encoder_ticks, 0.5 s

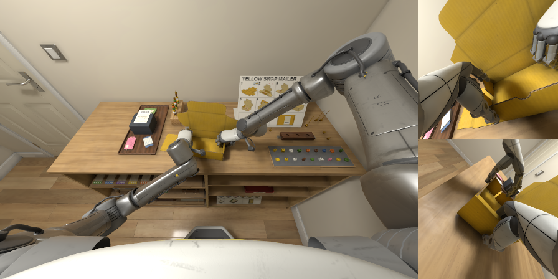R joints 92 39 -127 103 149 9 -71, 587 -88 19, 21 4 -98, 13 99 7, 5, tips 18 43 131, 23 63 132, 6 65 132, -11 69 132. L joints 17 22 -49 114 -18 -81 61, 571 103 60, 26 2 -97, -96 -5 -26, 93, tips 10 0 135, 25 -102 136, 6 -116 133, -12 -103 131. Torso joints 835. Base. Head 0 52. Camera 128 -1 666, 61 0 -79, 0 -100 0
3097,2488,604,3220,3744,2156,1242,5,18,43,131,23,63,132,6,65,132,-11,69,132,2241,2301,1486,3350,1843,1129,2747,93,10,0,135,25,-102,136,6,-116,133,-12,-103,131,835,0,0,2048,2048,2639

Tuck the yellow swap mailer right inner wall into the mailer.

3094,2499,608,3222,3735,2149,1242,0,19,72,117,22,44,125,6,53,129,-11,63,132,2244,2299,1490,3344,1869,1122,2741,94,9,3,134,25,-107,136,7,-108,136,-12,-109,131,834,0,0,2048,2048,2639
